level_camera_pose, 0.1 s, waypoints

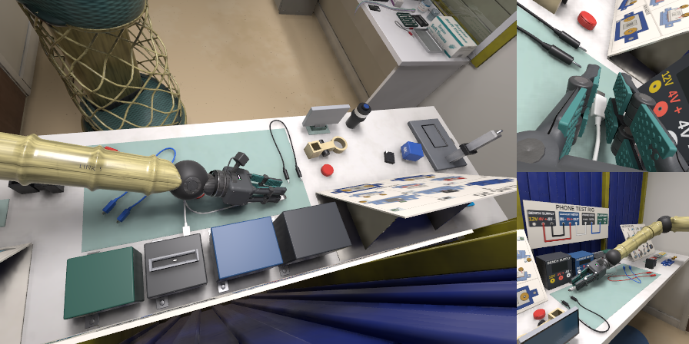R 162 590 251, 93 34 11, 23 -36 -90, 18. Base. Camera 1426, 18 88 45, 98 -20 0
R541647313593534511523464410018 B500500500

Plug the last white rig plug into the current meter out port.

R541647311594534505518465408018
